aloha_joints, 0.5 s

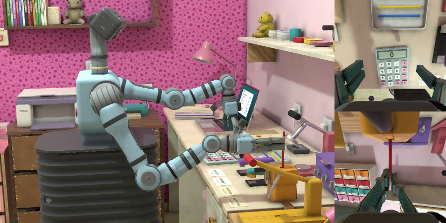R joints 21 13 101 -4 -33 -165, 615 -300 202, 99 -12 0, 12 99 0, 6. L joints 70 0 42 0 -106 0, 580 212 114, 10 0 -99, 0 -100 0, 120. Torso joints 237. Camera 38 -1960 657, 12 97 -19, 99 -12 -2
[1.217, -0.002, 0.735, -0.003, -1.850, 0.001, 1.00, 0.370, 0.220, 1.763, -0.070, -0.583, -2.877, 0.05, 0.237]

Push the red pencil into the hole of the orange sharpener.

[1.217, -0.002, 0.734, -0.003, -1.849, 0.001, 1.00, 0.354, 0.214, 1.730, -0.086, -0.534, -2.866, 0.00, 0.237]
